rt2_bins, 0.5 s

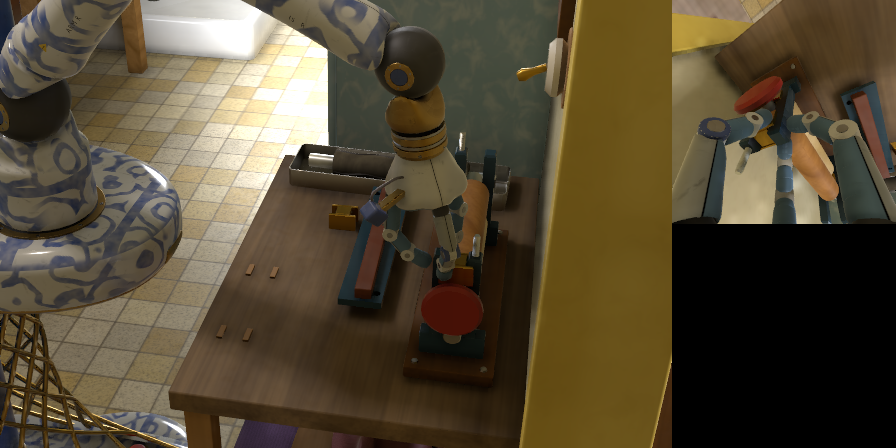R 618 -105 155, 15 3 -99, -52 85 -6, 23, tips 0 -23 147, 11 6 142, -20 13 147. Base. Camera 726 -1081 840, -19 82 -55, 97 22 0

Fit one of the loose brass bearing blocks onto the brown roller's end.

0 128 128 122 128 128 128 241 128 128 128 128 128 128 128 128 128 128 128 128
